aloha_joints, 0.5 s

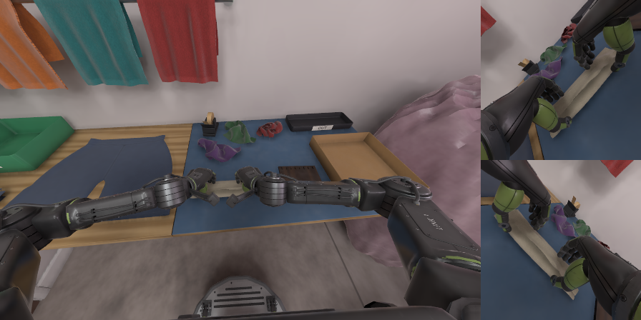R joints 62 36 -87 122 18 -71 74, 448 -30 831, 19 9 -98, 92 33 21, 43, tips 15 18 125, 21 75 125, 4 75 125, -13 76 122, -28 78 109. L joints 58 47 -81 125 21 -67 67, 449 97 830, 17 -6 -98, -93 31 -18, 48, tips 15 -15 124, 21 -79 125, 4 -78 125, -13 -79 121, -27 -81 109. Torso joints 373. Base. Head -3 46. Camera 102 -4 1343, 69 -4 -72, -5 -100 0
[1.014, 0.816, -1.416, 2.188, 0.375, -1.174, 1.170, 0.50, 0.015, -0.015, 0.124, 0.021, -0.079, 0.125, 0.004, -0.078, 0.125, -0.013, -0.079, 0.121, -0.027, -0.081, 0.109, 1.081, 0.621, -1.515, 2.131, 0.308, -1.248, 1.286, 0.44, 0.015, 0.018, 0.125, 0.021, 0.075, 0.125, 0.004, 0.075, 0.125, -0.013, 0.076, 0.122, -0.028, 0.078, 0.109, 0.373, 0.000, 0.000, 0.000, -0.051, 0.805]

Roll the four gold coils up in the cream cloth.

[0.982, 0.811, -1.450, 2.151, 0.300, -1.120, 1.190, 0.50, 0.015, -0.015, 0.124, 0.021, -0.079, 0.125, 0.004, -0.078, 0.125, -0.013, -0.079, 0.121, -0.027, -0.081, 0.109, 1.043, 0.615, -1.539, 2.091, 0.238, -1.202, 1.293, 0.44, 0.015, 0.018, 0.125, 0.021, 0.076, 0.125, 0.004, 0.076, 0.125, -0.013, 0.076, 0.121, -0.027, 0.078, 0.109, 0.375, 0.000, 0.000, 0.000, -0.051, 0.805]
